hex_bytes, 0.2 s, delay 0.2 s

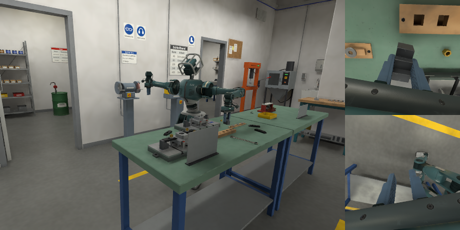R -251 280 2166, 0 100 0, 34 0 94, 26. L 476 418 1644, -1 100 -1, -87 -1 -49, 30. Base. Camera 502, 1 23 97, 100 -3 0

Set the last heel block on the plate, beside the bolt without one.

800800800800800800C2E6BA9017F38047FABF8FF2800800800
